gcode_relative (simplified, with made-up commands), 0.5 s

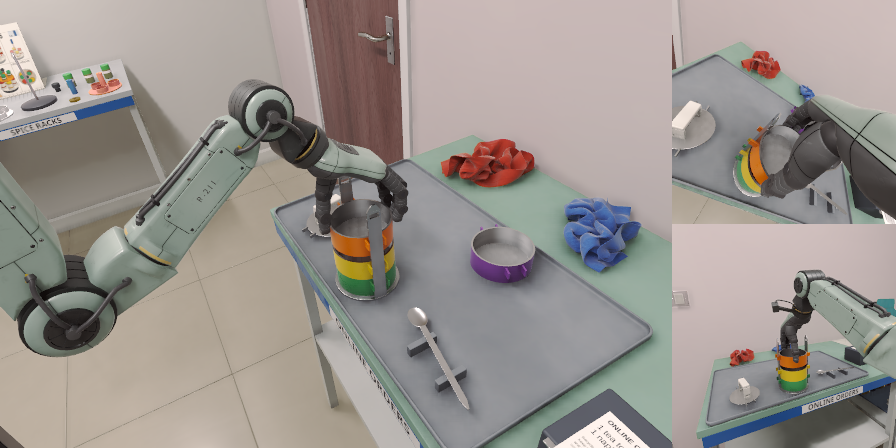R 530 -70 148, 0 1 -100, 93 -36 0, 100, tips 20 -2 149, 27 116 151, 5 119 150, -16 114 146. Base. Camera 129 -539 604, 48 63 -61, 73 -67 -12

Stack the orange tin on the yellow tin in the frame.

G91 G1 X0.3 Y0.2 Z-12.0 A0.0 B0.0 C0.0 S84.8
M100 (thumb) 0.0 -13.9 0.6
M100 (index) 0.4 7.7 -0.8
M100 (middle) -0.7 4.6 -0.1
M100 (ring) -0.2 1.5 -0.1
